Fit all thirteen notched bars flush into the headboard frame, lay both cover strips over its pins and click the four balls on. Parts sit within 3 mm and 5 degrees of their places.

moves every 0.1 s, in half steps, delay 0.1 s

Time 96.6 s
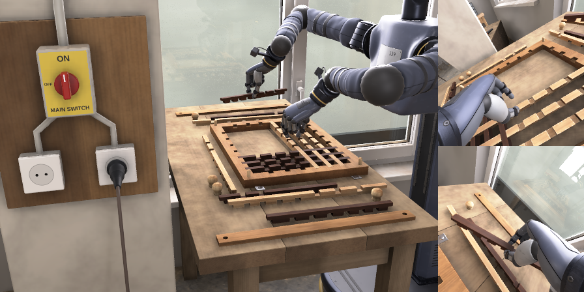C522 R534625689488599491439500579003t515534624i516558625m507545562r490543556l478542551e587562746 L560631602496597524599501510011t516472624i515436626m506456565r490459559l478459553e597570514

R495500430499444502500e491492491 L495492399491556500500m500500505r500500502l501501503
R495498434497446501500 L493498403491556500500m500500505r500500502l500500503e598472443
R496498441497450501500 L495498410492552503500r500500502l500500502e580472464
R498500446498454499500 L495498419494548504500m500500502r500500502
R502500448498456499500 L496500421492546503500
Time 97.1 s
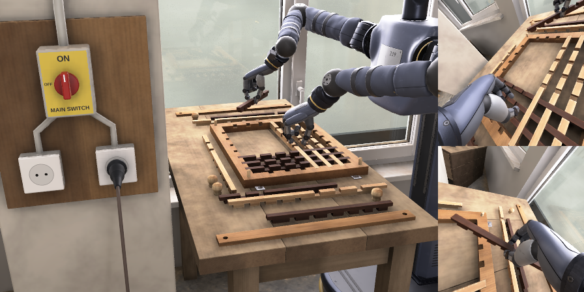C522 R533625670493599485407499537003t515534624i516558625m507545562r490543556l478542551e584560743 L559628575506599515592500461011t516471624i515435626m506457573r490459563l478460557e625562495

R502500446497454501500 L497500420492546503500l501500501
R505500445497454501500 L498500418493548506500r500501501e538532484
R507500442498450499500 L498502411493552506500e533540486
R509500436498446499500 L498502403493556506500r500501501l500501501
R513500433498444499500e480488480 L497502400494558508500
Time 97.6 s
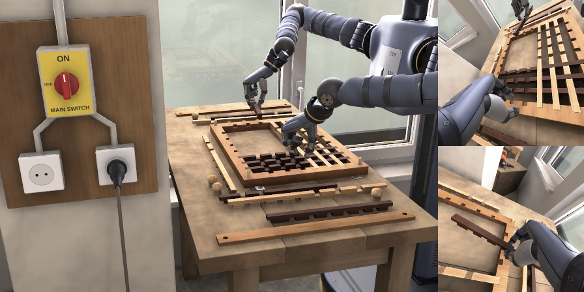C522 R534625654501599483400500492003t515534624i516558625m507545562r490543556l478542551e581560741 L558628552507600506566500425011t516471624i515435626m507457574r490460565l479460559e637568490

R514500434498444499500e478488477 L496504402496558509500
R519498434498442499500e476488471 L498518416497550507500
R522500436498442499500e474486466 L499534434498540505500
R522500436498444499500e471486463 L499538458498526504500
R525500435498444499500e468492459 L499536482
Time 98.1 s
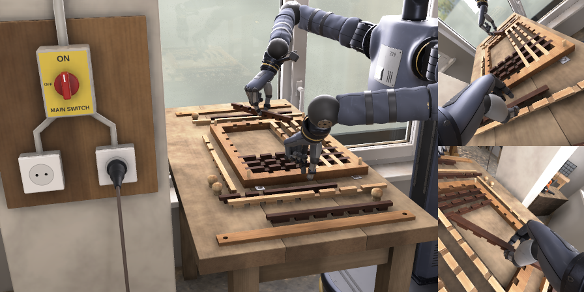C522 R540625636511598486419501441003t515534624i516558625m507545562r490543556l478542551e574556733 L557632527501600501524501403011t516471624i515435626m507457574r490460566l479461560e635572490

R529500436498442499500e467496452 L500524496497504501500
R531498437498442499500
R531498435498442499500
R531500435499442497500
R531504437499442497500 L500500500
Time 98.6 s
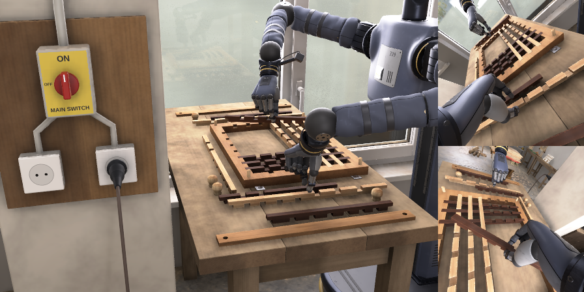C522 R548625618519598493462500407003t515534624i516558625m507545562r490543556l478542551e564557719 L557637525500600500518500402011t516471624i515435626m507457574r490460566l479461560e634574491

R530508439498444499500
R526520446498452499500
R522534457498462499500e479536444
R513538475500476500500
R504534491500490500500
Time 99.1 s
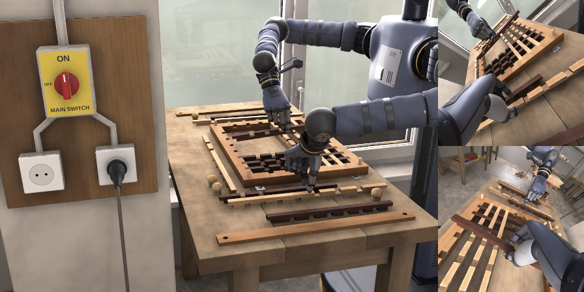C522 R555629602522598502510500400003t515534624i516558625m507545562r490543556l478542551e556568701 L557637525500600500518500402011t516471624i515435626m507457574r490460566l479461560e634574491

R501520498t502515495i502488496
R500506500
hold
hold
hold
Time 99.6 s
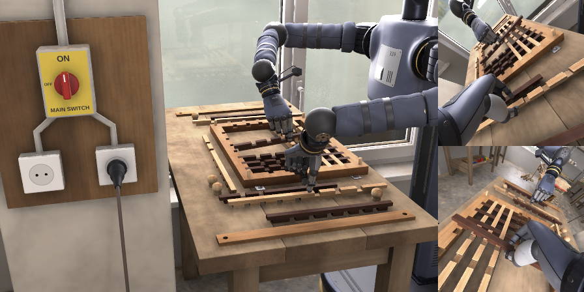C522 R556634601522598503514500401002t515535624i516559625m507545562r490543556l478542551e555571699 L557637525500600500518500402011t516471624i515435626m507457574r490460566l479461560e634574491

hold
hold
hold
R499500502
hold
hold
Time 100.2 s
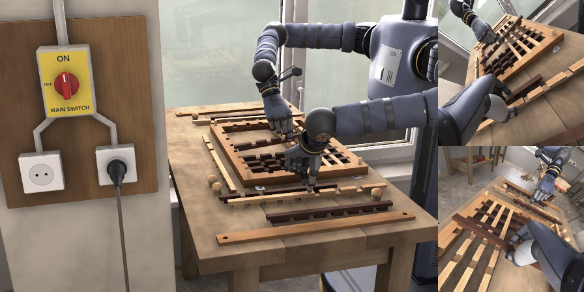C522 R556634601522598503514500401002t515535624i516559625m507545562r490543556l478542551e555571699 L557637525500600500518500402011t516471624i515435626m507457574r490460566l479461560e634574491

hold
R500508500495502496500 L500510500t500498499i500503499
R497516501491502491500 L500520500t500493499i501508498m500500499r500500499l500500499
R497516503494502489500 L500522500t500497499i500504499m499500500r500499500
R497510501499500488500 L500520500t500494499i501506499m500500498r500499498l500499498
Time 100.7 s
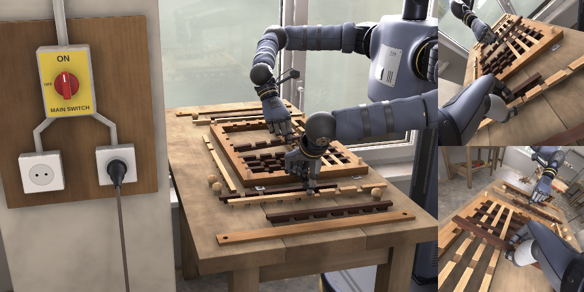C522 R556636601526597499513495401002t515535624i516559625m507545562r490543556l478542551e555575700 L557640525500600500518500402005t516468624i516440624m507457574r490460566l478461559e634574491

R501506498501496492500 L501520498t499503501i499496501m500500501r500500501l501500500
R501502498501492494500 L501518498
R501500498502492496500 L501510498t499504501i499496501m500500501
R500502500500492500500
R500500500500490500500 Lt500501500
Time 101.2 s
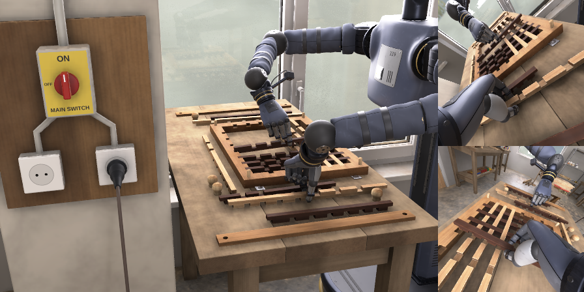C522 R556638601532595501517496402002t516535624i516559625m507545562r490543556l478542551e555579698 L557644524500600500518500402008t515470624i515437625m506457574r490460566l479461559e633576491

R500500500500490500500
R500500500500490500500
R500500500500490500500 Li500501500
R500500500500490500500
R500500500500492500500
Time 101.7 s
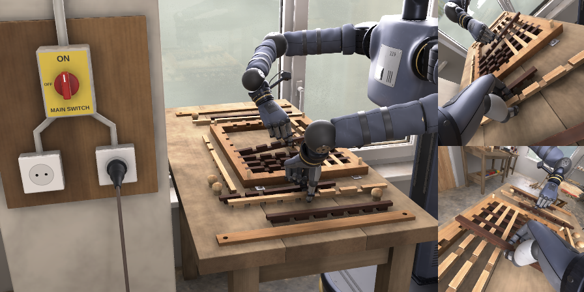C522 R556638601531595504527495404002t516535624i516559625m507545562r490543556l478542551e555580696 L557644524500600500518500402009t515470624i515437626m506457574r490460566l479461559e633576491

R503500499500494500500
Li500499500
R500500500
hold
hold
R498504499498506504500e500492504 Lt500496500i500505500
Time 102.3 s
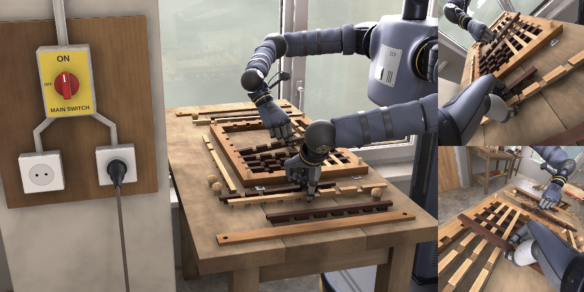C522 R556638601531595505530495405002t517535624i516559625m507545562r490543556l478542551e554581694 L557644524500600500518500402009t515470624i515436626m506457574r490460566l479461559e633576491

R498510499498510505500 Lt500495500i500506500
R499510502499510506500t499514495i502486495 Li500506500
R502510501499510508500 Lt500496500i501505500
R500508500498508510500 Lt501497499i501505498r500500499
R502508501498504510500 Lt501491497i502510496m500500497r500500497l500499498
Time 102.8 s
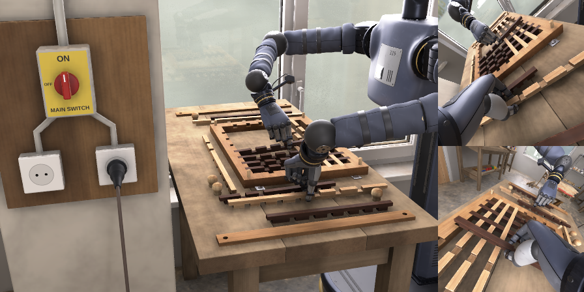C522 R555641601526597501522495403002t515535624i516559625m507545562r490543556l478542551e555579697 L557644524500600500518500402003t515467625i516441627m506457574r490460566l479461559e633576491

R502506501498502510500 L500502500t502486495i503515494l500500497
R501506503499502508500 Lt501485495i502514495m500500497r500500497
R502504501497502507500 Li502514495m500500497r500500497l501500498
R501502498497502507500 Lm500500497r500500497l501499498
R500504500499500508500 Lm500500497r500500497l501499498
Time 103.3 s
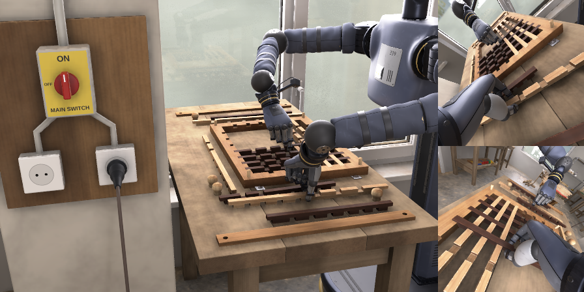C522 R556642601518598499521495402002t515535624i516559625m507545562r490543556l478542551e555578700 L557644524500600500518500402002t515466624i516442625m506456570r490460562l479461556e633576491

R502506501498500510500
Lm500500497r500500497l500500498
R500502500501500503500
hold
Lm500500497r500499498l500499498
